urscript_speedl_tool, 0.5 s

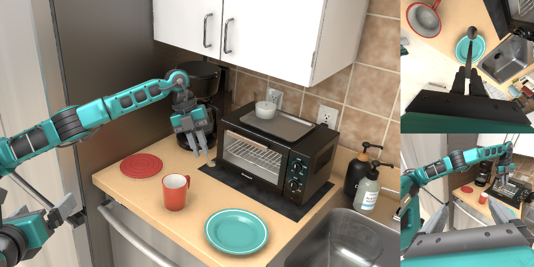R -291 519 594, 11 25 96, 94 -33 -2, 94. L 17 590 926, 34 90 -26, 93 -36 -5, 15. Camera 838, 1 50 87, 100 -3 0

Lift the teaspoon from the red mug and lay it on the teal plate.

speedl(in_tool([0.000, 0.000, 0.000, 0.00, 0.00, 0.00]), a=5) # right
rq_move(0) # right
speedl(in_tool([-0.005, 0.001, 0.082, 0.04, 0.03, 1.42]), a=5) # left
rq_move(255) # left
